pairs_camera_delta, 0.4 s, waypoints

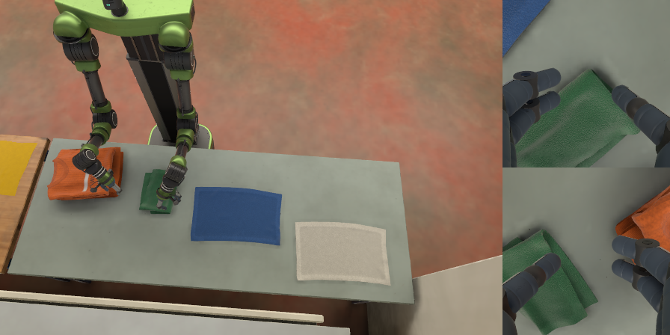R -674 110 1706, -3 52 86, -88 -42 23, 45, tips 0 -32 145, 12 31 147, -12 30 147. L -400 182 1727, -2 56 83, -78 51 -36, 45, tips 0 32 146, 12 -30 146, -12 -31 147. Base. Camera 2599, 2 -40 -91

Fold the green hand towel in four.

R: position x=+38 y=+32 z=+30 rotation rx=+3.9 ry=-5.3 rz=-10.3 grip=-1 thumb thumb_x=+0 thumb_y=+1 thumb_z=+0 index index_x=+0 index_y=-1 index_z=+0 middle middle_x=+0 middle_y=+0 middle_z=+0 | L: position x=-51 y=-133 z=+70 rotation rx=-11.5 ry=+16.0 rz=+21.7 grip=-1 thumb thumb_x=+0 thumb_y=-1 thumb_z=+0 index index_x=+0 index_y=+1 index_z=+0 middle middle_x=+0 middle_y=+1 middle_z=+0 | base forward=+0 left=+0 turn_left=+0.0
